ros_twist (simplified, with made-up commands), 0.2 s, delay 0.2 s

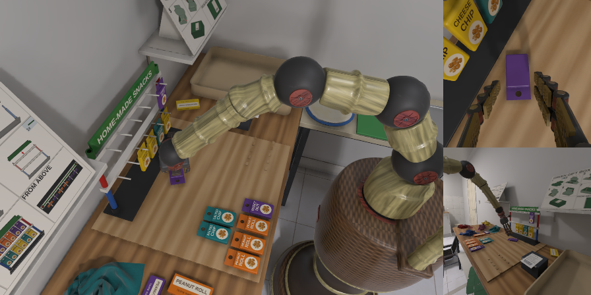R 744 3 871, 22 -42 -88, -88 -47 0, 61. Base. Camera 401 652 1832, 16 -63 -76, -96 -28 2

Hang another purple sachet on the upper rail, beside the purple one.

twist: {linear: {x: -0.003, y: -0.003, z: -0.047}, angular: {x: 0.00, y: 0.00, z: 0.00}}
gripper: {position: 0.061}
cmd_vel: {linear: {x: 0.000, y: 0.000}, angular: {z: 0.00}}
